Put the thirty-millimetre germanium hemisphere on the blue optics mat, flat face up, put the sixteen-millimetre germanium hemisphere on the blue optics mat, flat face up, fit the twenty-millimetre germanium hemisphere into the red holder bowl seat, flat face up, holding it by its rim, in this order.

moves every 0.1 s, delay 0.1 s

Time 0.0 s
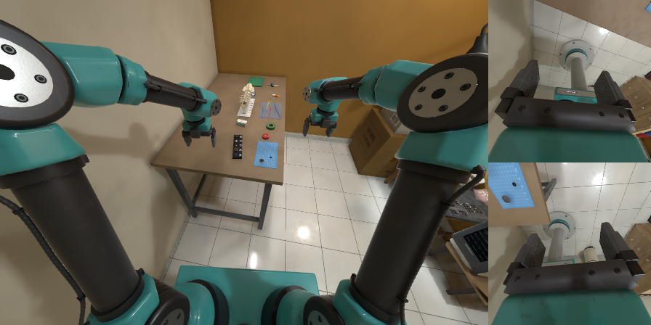C549 R577615397500600501600500494094 L452614377500600500600500495094

hold
R497501501
R491503503
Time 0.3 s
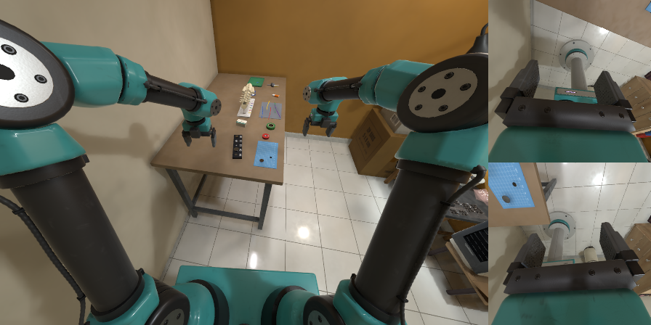C549 R576616397500600501600500494094 L452614377500600500600500495094

R481506507
R471509511500500500492
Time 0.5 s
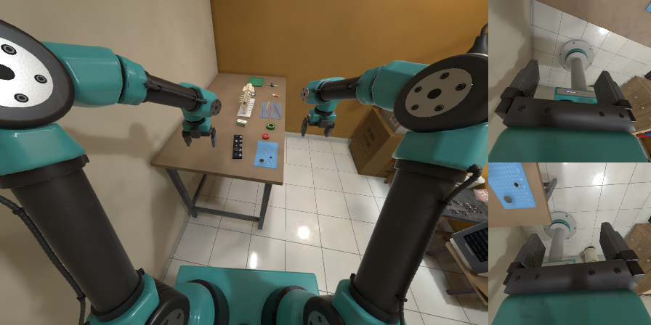C549 R573617398500600501600500494094 L452614377500600500600500495094

R463512514500499500500
R457515516500499500492
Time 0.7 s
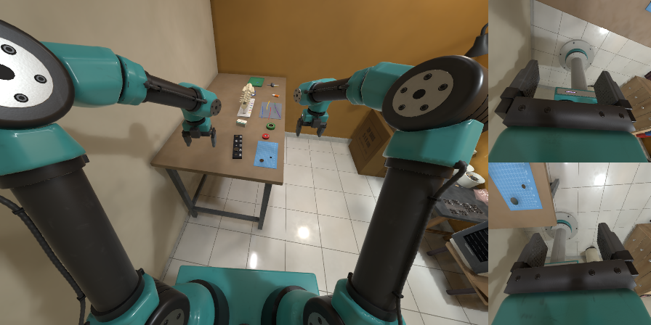C549 R565619401500600500600500495086 L452614377500600500600500495094

R453515516
R452515516500499500491
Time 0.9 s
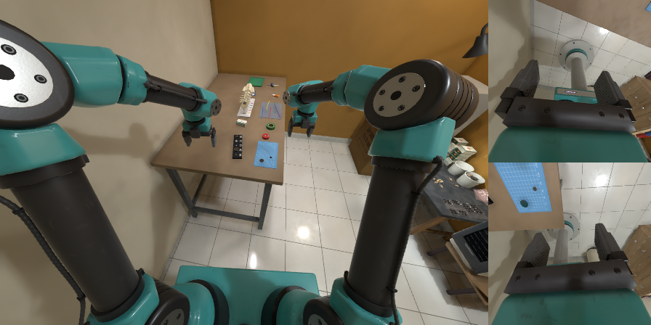C549 R553623406500600500600500495074 L452614377500600500600500495094

R453515517
R453516517500499500490
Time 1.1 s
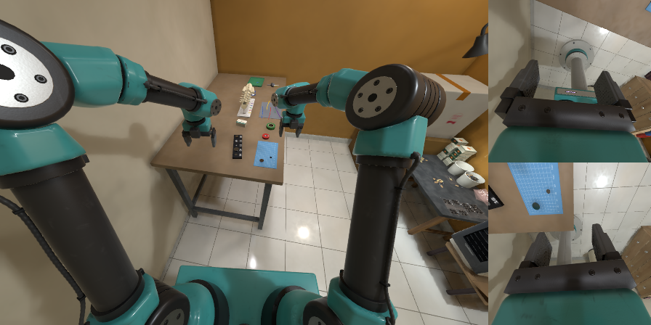C549 R542627410500600500600500496065 L452614377500600500600500495094

R453516517
R453517517500499500491
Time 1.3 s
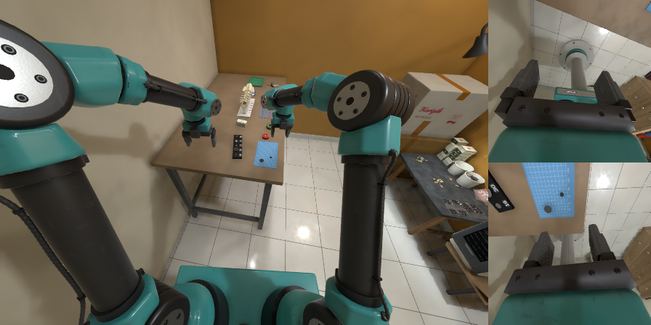C549 R532630413500600500600500497055 L452614377500600500600500495094

R455517517
R454518517501499500491
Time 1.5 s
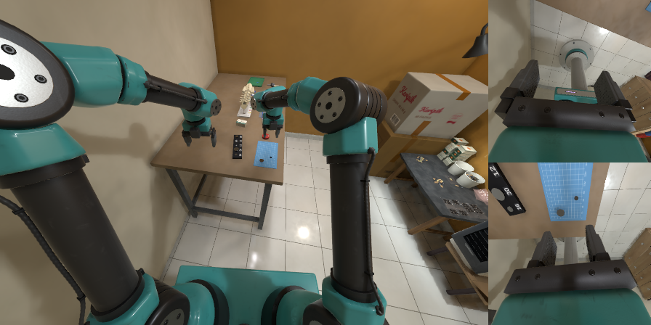C549 R524633416500600500600500497051 L452614377500600500600500495094

R454519516
R455520516500499501500
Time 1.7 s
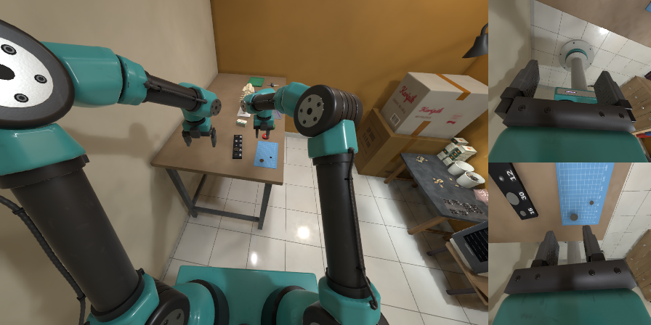C549 R515637420500600500600500498042 L452614377500600500600500495094

R455522516
R457523516500499500500
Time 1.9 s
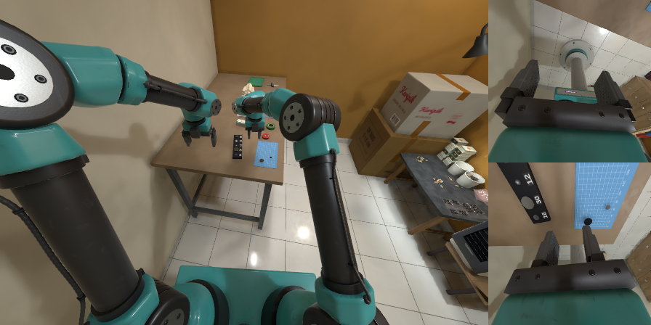C549 R505642423500600500600500498042 L452614377500600500600500495094

R458525515
R461527514
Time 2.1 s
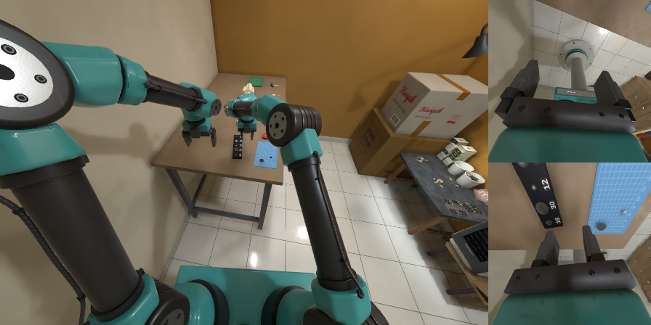C549 R493649427500600500600500499042 L452614377500600500600500495094

R468527512
R477526509
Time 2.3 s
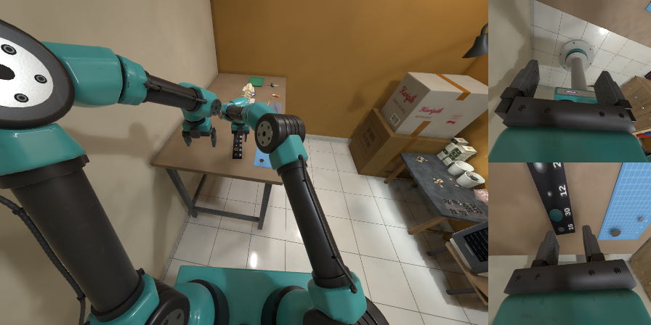C549 R487655430500600500600500499042 L452614377500600500600500495094

R487521505
R494515502500499500500
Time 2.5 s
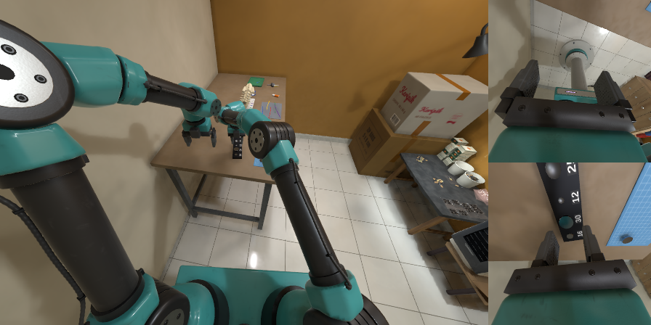C549 R484659430500600500600500499042 L452614377500600500600500495094

R498509501
hold
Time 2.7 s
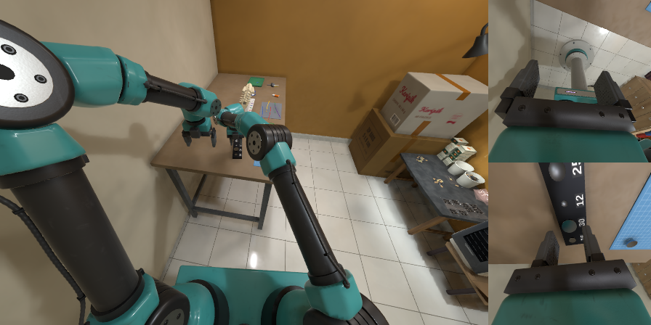C549 R484660430500600499600500500042 L452614377500600500600500495094

hold
hold
hold
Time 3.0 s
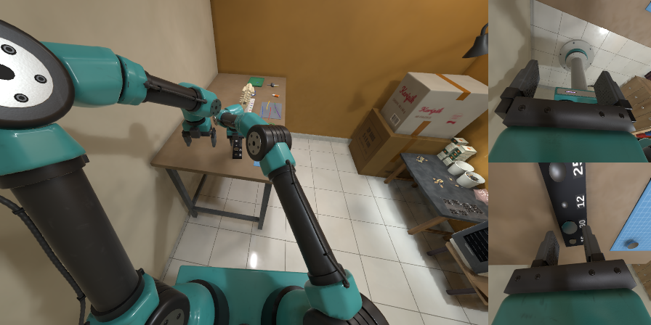C549 R484660431500600500600500500042 L452614377500600500600500495094

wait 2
R499505499
R499511499
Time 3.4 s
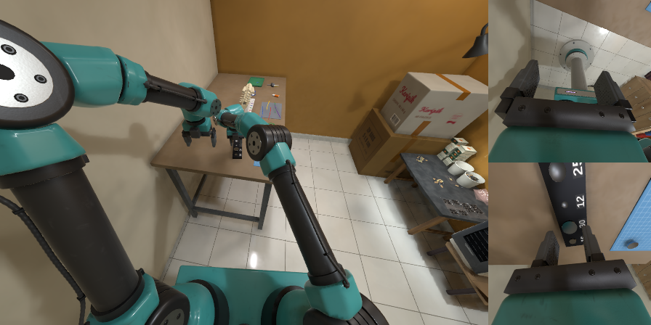C549 R484660431500600500600500500042 L452614377500600500600500495094

R500518499
R500521498501500500500
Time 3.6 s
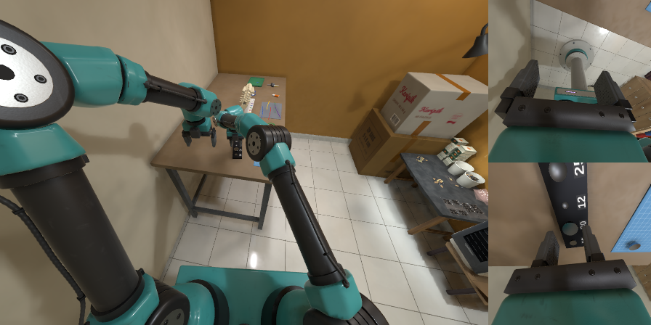C549 R484663430500600500600500500042 L452614377500600500600500495094

R499517499
R500510500
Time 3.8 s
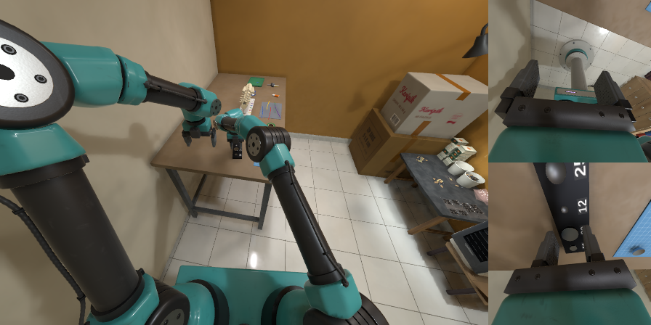C549 R484669430500600500600500500042 L452614377500600500600500495094

R500506500
R500503500
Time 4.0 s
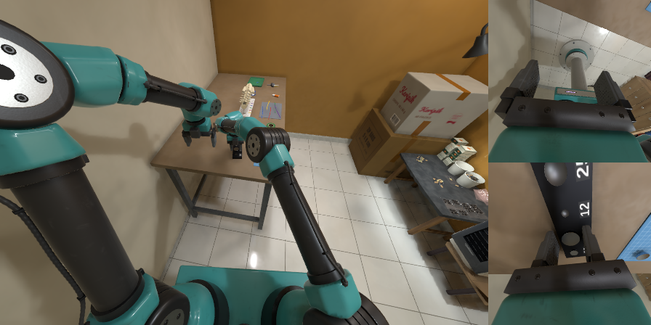C549 R484670430500600500600500500042 L452614377500600500600500495094

R500501500
R500500500500500500497
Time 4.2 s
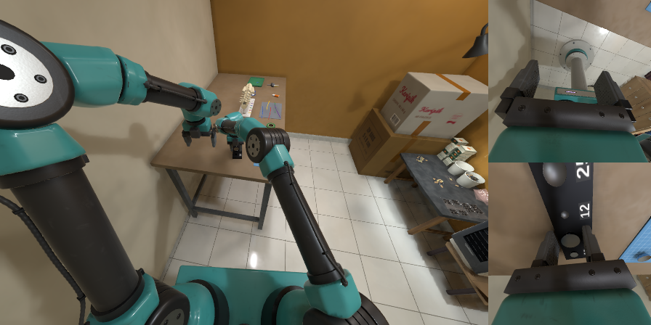C549 R484670430500600500600500500042 L452614377500600500600500495094

hold
R500500500
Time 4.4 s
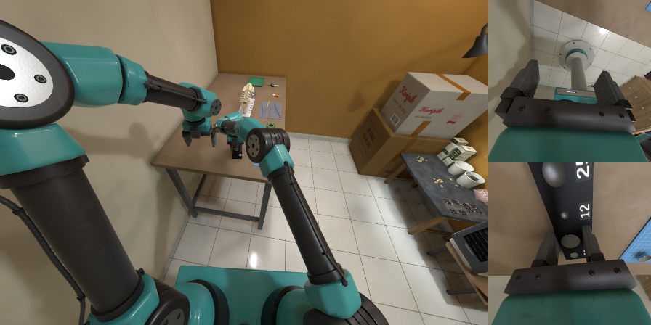C549 R484670430500600500600500500039 L452614377500600500600500495094

R500500500500500500497
hold
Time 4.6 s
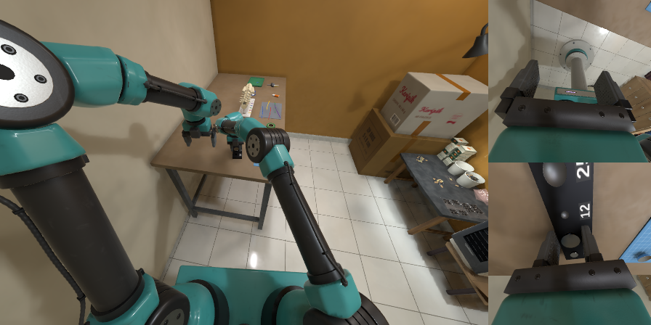C549 R484670430500600501600500500036 L452614377500600500600500495094

R500500500500500500497
hold
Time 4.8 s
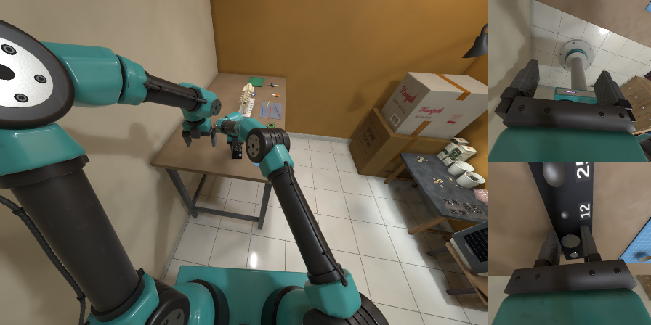C549 R484670430500600500600500500033 L452614377500600500600500495094

R500500500500500500497
hold
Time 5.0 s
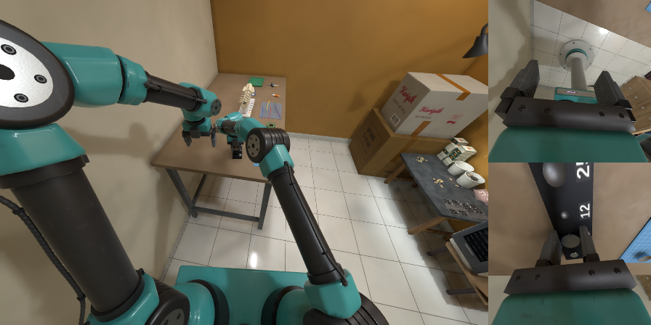C549 R484670430500600501600500500030 L452614377500600500600500495094

R500500500500500500497
hold
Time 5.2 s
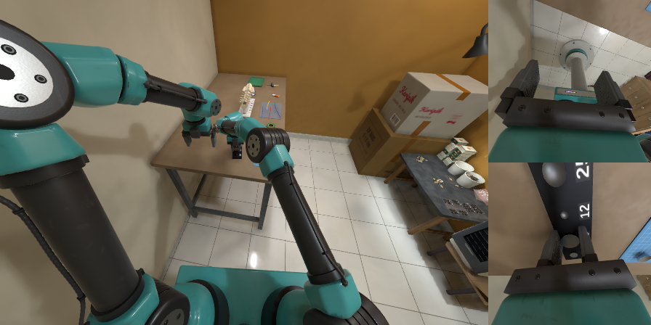C549 R484670430500600500600500500030 L452614377500600500600500495094

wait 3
R500496500
R500492500
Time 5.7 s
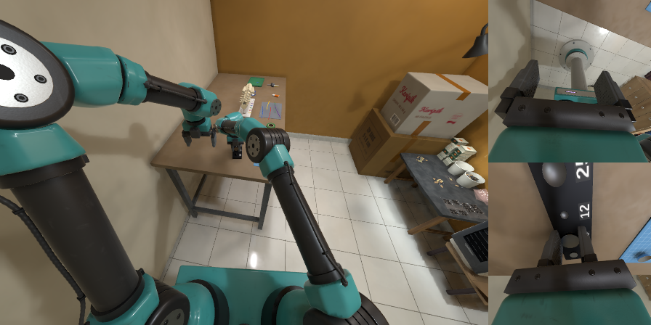C549 R484670430500600500600500500029 L452614377500600499600500495094

R500488500
R500486500
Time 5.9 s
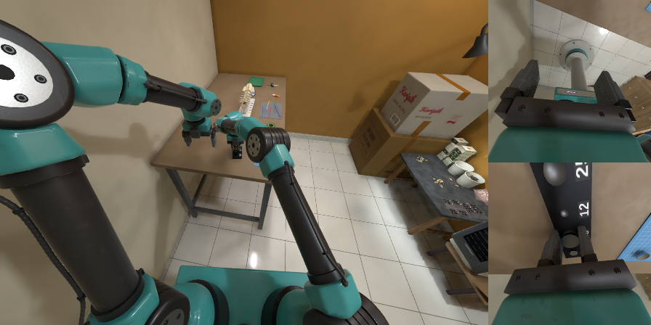C549 R484668430500600501600500500029 L452614377500600500600500495094

R500488500
R500491500
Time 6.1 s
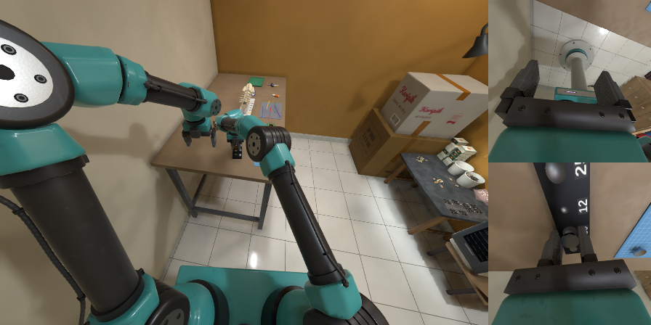C549 R484665430500600501600500500029 L452614377500600500600500495094

hold
hold
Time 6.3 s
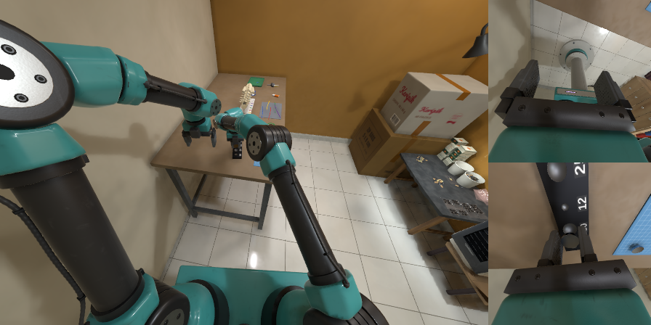C549 R484664430500600501600500500029 L452614377500600500600500495094

R500500500
hold
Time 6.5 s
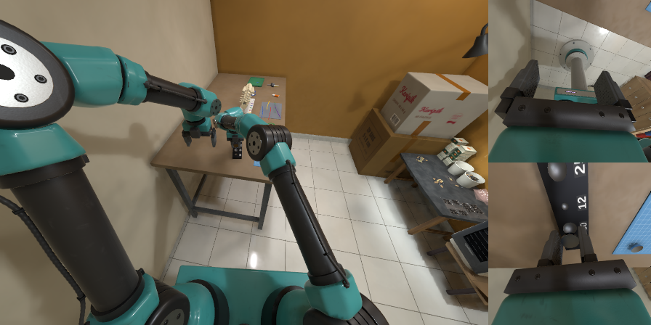C549 R484663430500600500600500500029 L452614377500600500600500495094

R501500500
R505500499
R512499498
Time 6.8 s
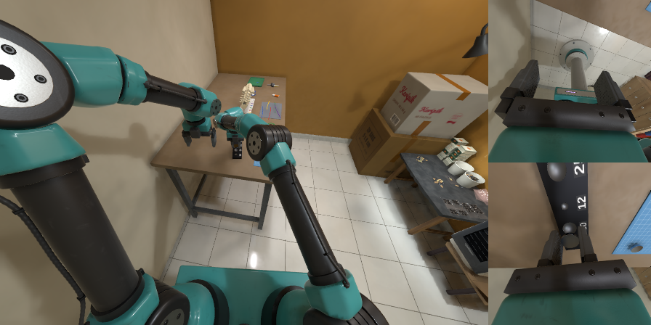C549 R485663430500600500600500500029 L452614377500600500600500495094

R522499496
R532499495
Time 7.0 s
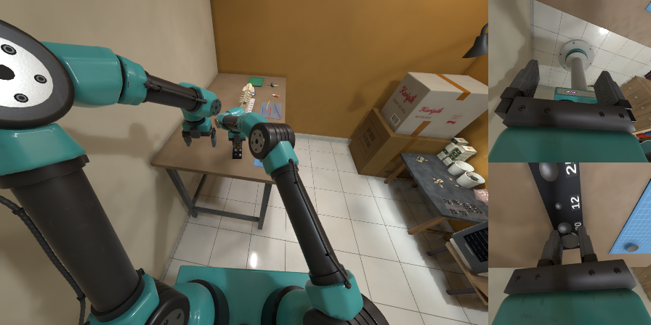C549 R489663429500600501600500500029 L452614377500600499600500495094

R540498494
R545498493
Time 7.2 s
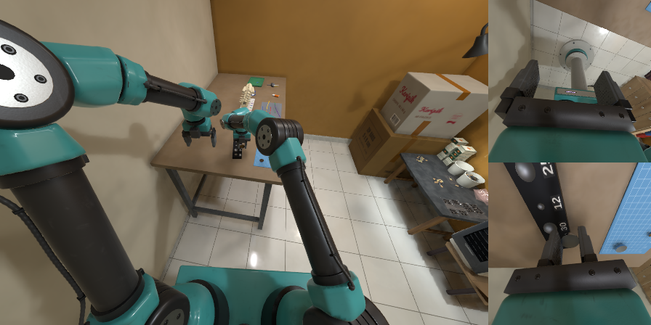C549 R500663427500600501600500500029 L452614377500600500600500495094

R544499492
R542500493
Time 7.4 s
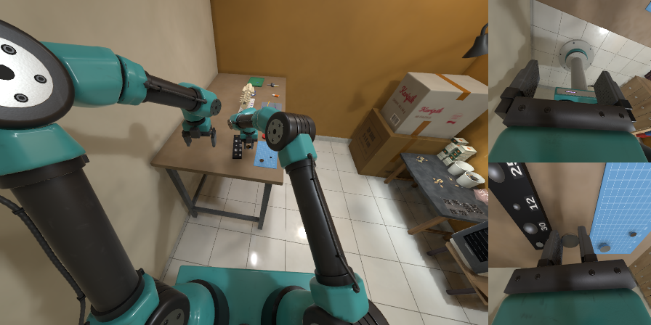C549 R508663426500600501600500500029 L452614377500600500600500495094

R535504494
R529509495
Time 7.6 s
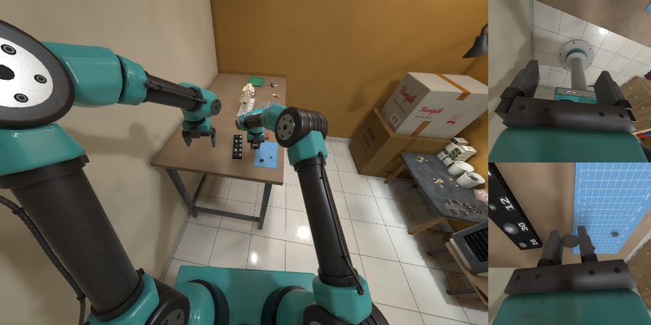C549 R515664425500600501600500500029 L452614377500600500600500495094

R520513497
R513516498
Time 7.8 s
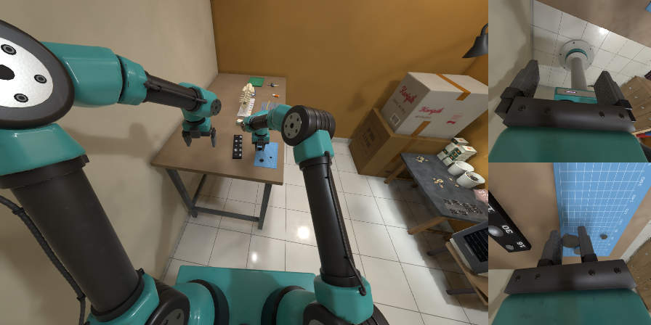C549 R521667424500600501600500500029 L452614377500600500600500495094

R507514499
R503510499
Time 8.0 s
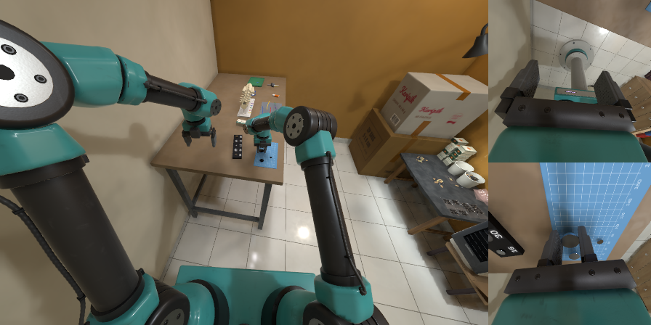C549 R522670424500600501600500500029 L452614377500600500600500495094

R500506500
R499503500
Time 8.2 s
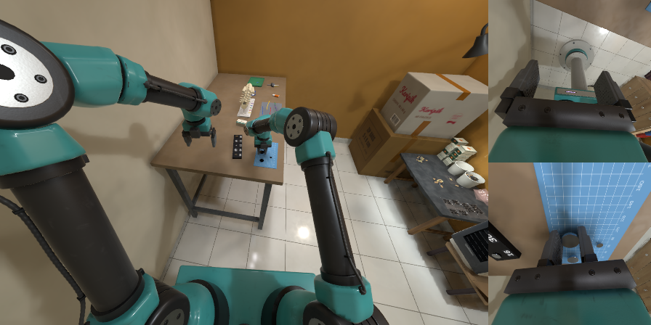C549 R522671424500600501600500500029 L452614377500600500600500495094

hold
hold
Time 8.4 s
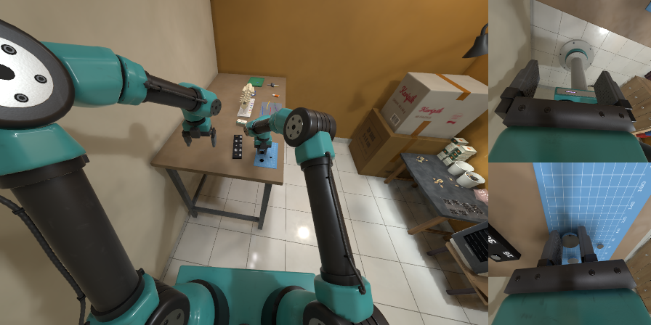C549 R522671424500600501600500500029 L452614377500600500600500495094

hold
R500501500500500500513
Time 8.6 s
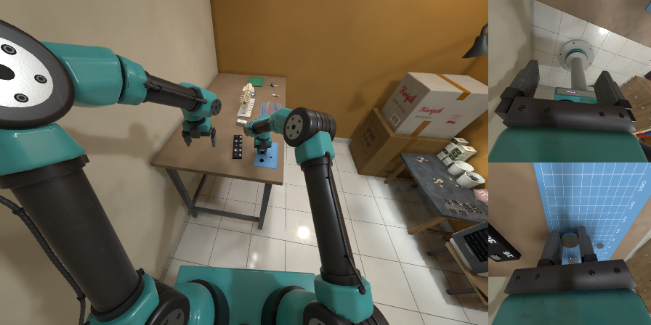C549 R522671424500600501600500500029 L452614377500600500600500495094

hold
hold
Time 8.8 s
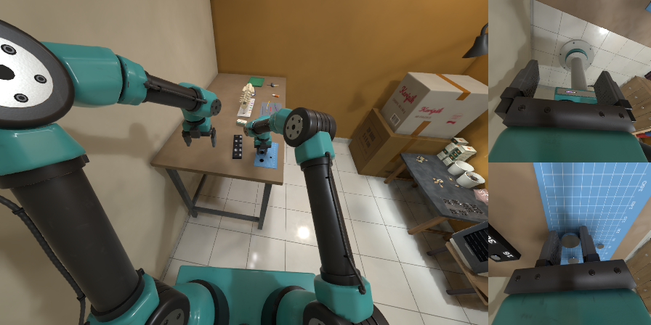C549 R522672424500600501600500500042 L452614377500600500600500495094

hold
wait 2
R500494500
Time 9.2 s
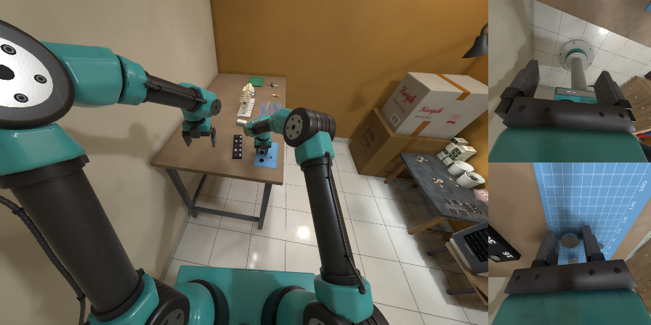C549 R522672424500600501600500500042 L452614377500600500600500495094

R499487500
R495483500
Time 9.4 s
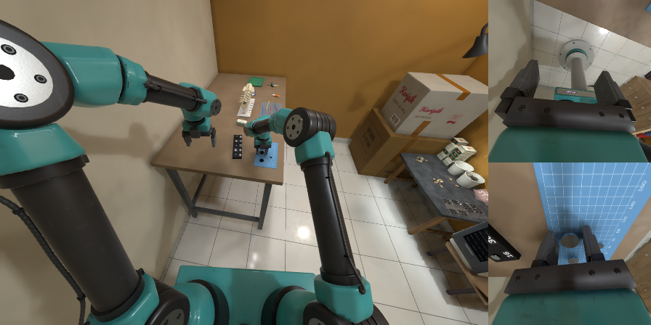C549 R522669424500600501600500500042 L452614377500600500600500495094

R489483499500500500497
R481486498
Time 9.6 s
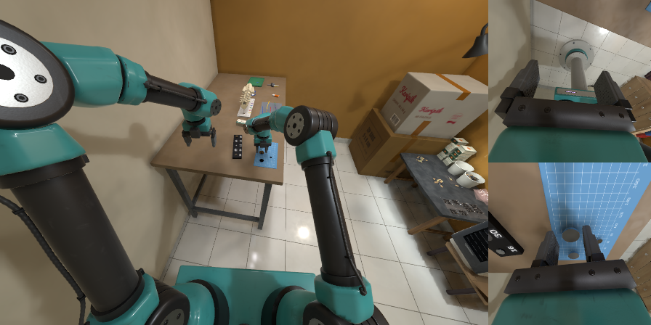C549 R520665423500600501600500500039 L452614377500600499600500495094

R473489497499500500497
R463493496
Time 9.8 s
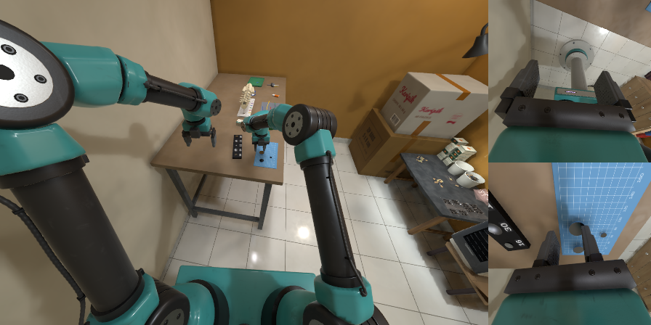C549 R516663423500600501600500500036 L452614377500600499600500495094

R457496495500500500497
R454500494
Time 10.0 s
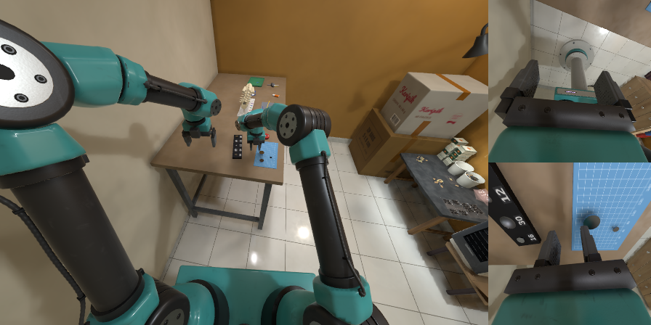C549 R504662422500600500600500500033 L452614377500600499600500495094

R455501495500500500497
R461501496
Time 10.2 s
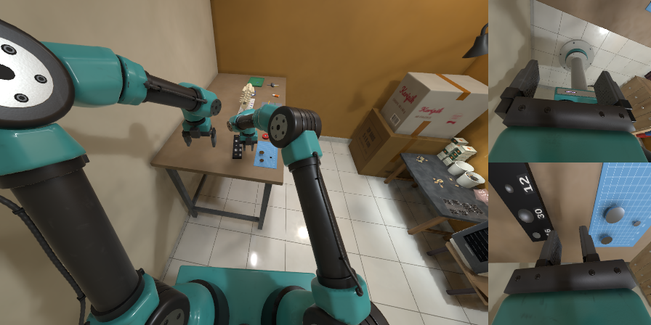C549 R497662421500600500600500500030 L452614377500600499600500495094

R469501497500501500497
R478501497
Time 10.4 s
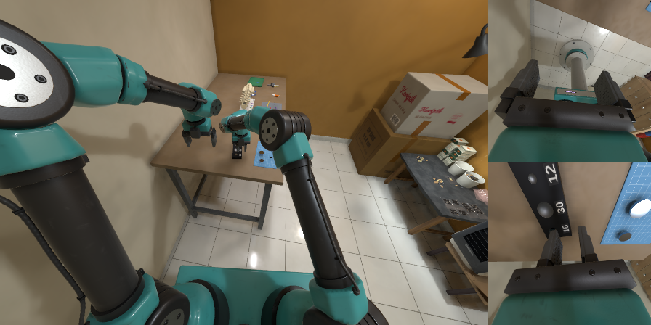C549 R487662420501600500600499499027 L452614377500600500600500495094

R486501498
hold
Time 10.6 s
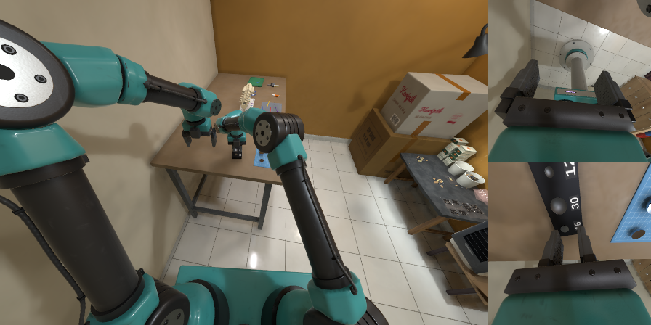C549 R484662419500600500600500499027 L452614377500600500600500495094

R499500500
hold
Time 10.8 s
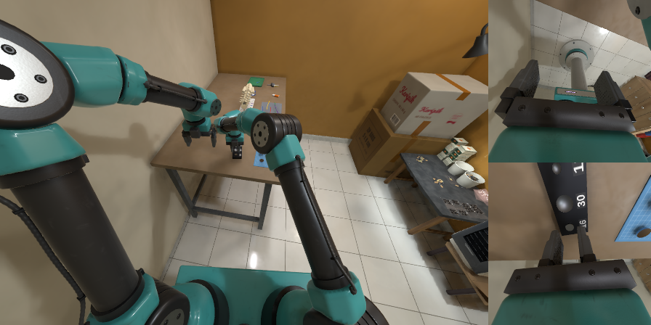C549 R484662419500600500600500499027 L452614377500600500600500495094

R500500500
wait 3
R500505500
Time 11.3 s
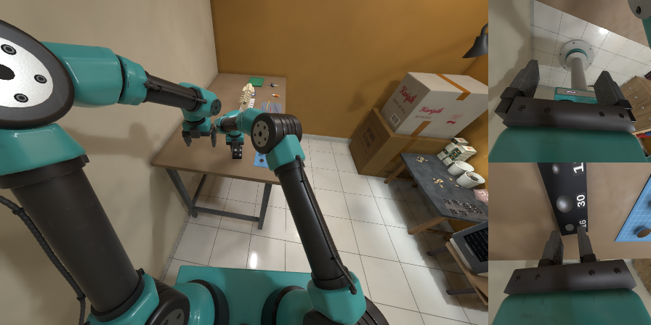C549 R484662419500600500600500499027 L452614377500600500600500495094

R500510500
R499516500
